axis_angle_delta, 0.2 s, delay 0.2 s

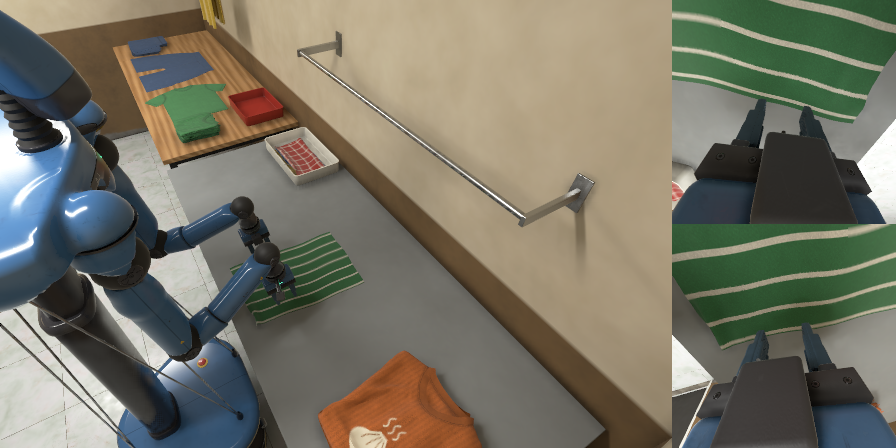R 432 -126 65, 14 0 -99, 99 -5 14, 50. L 443 104 65, 15 -1 -99, -99 5 -15, 50. Base. Camera 208 -874 1133, 35 62 -70, 87 -50 -1

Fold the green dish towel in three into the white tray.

right position: 0.5 0.0 -0.1; rotation: -0.02 1.00 0.01 0.3
left position: 0.6 0.0 -0.1; rotation: -0.50 0.79 0.35 0.5
base: 0.0 0.0 0.0
